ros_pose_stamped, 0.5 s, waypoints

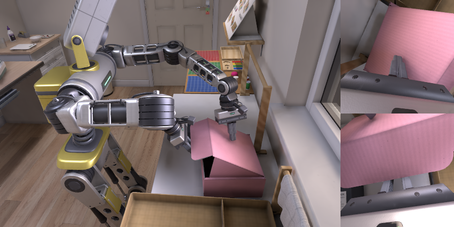R 421 -61 146, 55 1 -84, 2 -100 0, 21. L 579 -24 179, 13 -26 -96, -97 -25 -7, 0. Base. Camera 418 -803 810, -9 83 -55, 100 6 -6
right_pose: {position: {x: 0.4213, y: -0.0606, z: 0.1456}, orientation: {x: -0.958, y: -0.010, z: -0.286, w: 0.003}}
right_gripper: {position: 0.0212}
left_pose: {position: {x: 0.5786, y: -0.0240, z: 0.1786}, orientation: {x: 0.778, y: -0.611, z: 0.134, w: 0.062}}
left_gripper: {position: 0.0000}
base: {forward: 0.0000, left: 0.0000, turn_left: 0.000}

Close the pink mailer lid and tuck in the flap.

right_pose: {position: {x: 0.4153, y: -0.0610, z: 0.1476}, orientation: {x: -0.978, y: -0.011, z: -0.206, w: 0.002}}
left_pose: {position: {x: 0.5776, y: -0.0239, z: 0.1769}, orientation: {x: 0.778, y: -0.611, z: 0.129, w: 0.064}}
left_gripper: {position: 0.0046}
base: {forward: 0.0002, left: 0.0000, turn_left: 0.000}
